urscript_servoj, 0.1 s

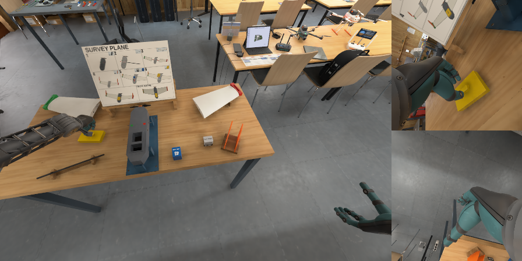R joints 35 117 -60 130 84 -39 -155, 396 -499 189, 86 0 -50, -50 0 -86, 96, tips 15 -12 123, 21 106 124, 4 106 125, -13 107 122. L joints 90 65 -123 68 60 -31 31, 603 641 69, -5 37 -93, -99 -12 0, 28, tips 15 -25 125, 24 -68 125, 6 -68 125, -10 -41 66. Torso joints 426. Base. Head 8 55. Camera 231 10 720, 57 8 -82, 14 -99 0
servoj([0.6192, 2.0471, -1.0455, 2.2673, 1.4655, -0.6799, -2.7117]) # right
rq_move(0) # right
set_thumb([0.015, -0.012, 0.123]) # right
set_index([0.021, 0.106, 0.124]) # right
set_middle([0.004, 0.106, 0.125]) # right
set_ring([-0.013, 0.107, 0.122]) # right
servoj([1.5784, 1.1389, -2.1460, 1.1793, 1.0412, -0.5335, 0.5442]) # left
rq_move(180) # left
set_thumb([0.015, -0.025, 0.125]) # left
set_index([0.024, -0.068, 0.125]) # left
set_middle([0.006, -0.068, 0.125]) # left
set_ring([-0.010, -0.041, 0.066]) # left
set_torso([0.426])
set_base([0.000, 0.000, 0.0000])
set_head([0.1380, 0.9594])

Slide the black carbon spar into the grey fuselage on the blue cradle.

servoj([1.5675, 1.1312, -2.1444, 1.1583, 1.0492, -0.5221, 0.5387]) # left
rq_move(181) # left
set_index([0.024, -0.068, 0.126]) # left
set_ring([-0.010, -0.041, 0.065]) # left
set_base([0.000, 0.000, 0.0004])
